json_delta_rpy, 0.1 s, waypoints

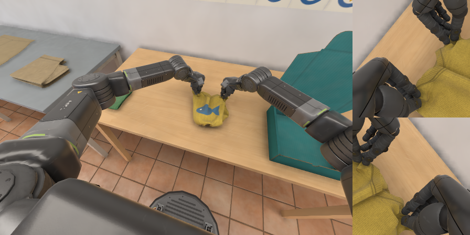R 646 -38 63, 5 7 -100, 88 47 7, 0, tips 16 37 125, 22 51 126, 1 50 127, -13 47 121, -28 49 110. L 637 98 60, 5 -7 -100, -88 47 -7, 0, tips 16 -37 125, 22 -51 126, 6 -48 126, -13 -47 122, -28 -49 109. Base. Head 18 51. Camera 89 25 565, 56 20 -80, 32 -95 -2

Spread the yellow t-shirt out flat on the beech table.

{"right": {"position": {"x": -10.7, "y": -8.7, "z": 23.9}, "rotation": {"roll": -0.1, "pitch": -0.6, "yaw": -0.3}, "thumb": {"thumb_x": 3.0, "thumb_y": 34.5, "thumb_z": -16.9}, "index": {"index_x": -2.9, "index_y": -18.4, "index_z": -8.3}, "middle": {"middle_x": 3.0, "middle_y": -11.2, "middle_z": -5.9}, "ring": {"ring_x": 0.1, "ring_y": 0.7, "ring_z": 0.4}, "little": {"little_x": 0.1, "little_y": 0.0, "little_z": 0.0}}, "left": {"position": {"x": -8.8, "y": 7.0, "z": 23.6}, "rotation": {"roll": -0.3, "pitch": 0.4, "yaw": -0.1}, "thumb": {"thumb_x": 2.9, "thumb_y": -33.5, "thumb_z": -15.9}, "index": {"index_x": -2.6, "index_y": 19.6, "index_z": -8.9}, "middle": {"middle_x": -0.3, "middle_y": 9.9, "middle_z": -5.6}, "ring": {"ring_x": 0.0, "ring_y": -0.7, "ring_z": 0.0}, "little": {"little_x": 0.1, "little_y": -0.8, "little_z": 0.0}}, "base": {"forward": 0.2, "left": 0.0, "turn_left": 0.0}}
